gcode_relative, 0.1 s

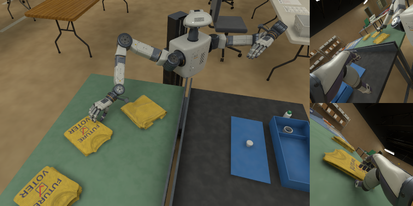R 87 -829 835, 14 -61 -78, 18 -76 63, 42, tips 15 18 124, 22 75 125, 4 75 125, -13 75 122, -28 78 109. L 450 120 1070, -1 -39 -92, 3 92 -39, 96, tips 15 12 123, 21 -104 125, 4 -107 126, -12 -107 122, -28 -105 102. Camera 908 -1055 1769, -54 44 -71, 64 77 0

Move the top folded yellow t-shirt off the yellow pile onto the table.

T1 G91 G1 X-0.5 Y1.5 Z0.2 A0.0 B0.0 C0.0 S41.5
